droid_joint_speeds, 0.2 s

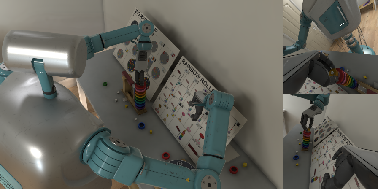R joints 53 47 -29 97 80 -79 2, 519 -230 1001, -17 26 -95, 82 57 0, 32, tips 16 14 109, 15 80 109, 7 44 74. L joints 87 2 -63 39 100 -108 -101, 521 47 999, -1 -1 -100, 78 62 -1, 21, tips 15 -28 124, 24 -63 125, 6 -64 125. Torso joints 310. Base. Camera -254 -628 1975, 53 45 -72, 66 -75 1

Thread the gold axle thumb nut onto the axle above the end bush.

[0.00, 0.00, 0.00, 0.00, 0.00, 0.00, 0.00, 0.66, 0.000, 0.000, 0.000, 0.000, 0.000, 0.000, 0.000, 0.000, 0.000, -0.09, 0.14, 0.09, 0.28, 0.01, 0.14, 0.35, 0.76, 0.000, 0.015, 0.003, 0.002, -0.013, 0.003, 0.000, -0.013, 0.003, 0.000, 0.000, 0.000, 0.00]
